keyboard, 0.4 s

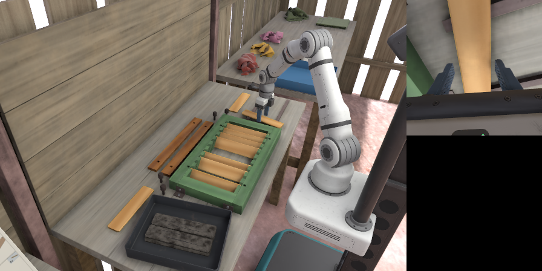R 322 901 1430, 1 100 -1, 60 0 80, 66. Base. Camera 1733, 1 58 81, 100 -2 0

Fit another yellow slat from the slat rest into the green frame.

> f7
